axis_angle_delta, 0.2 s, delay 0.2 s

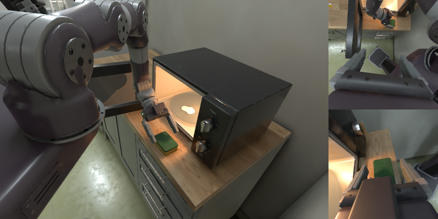R 333 -331 54, -58 -57 -58, -71 71 1, 94. L 282 -25 401, 8 -43 -90, -83 -52 17, 94. Camera -142 -393 544, 79 12 -61, 19 -98 5

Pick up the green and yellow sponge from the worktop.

right position: 0.0 -0.1 -0.3
left position: 0.0 0.1 0.0
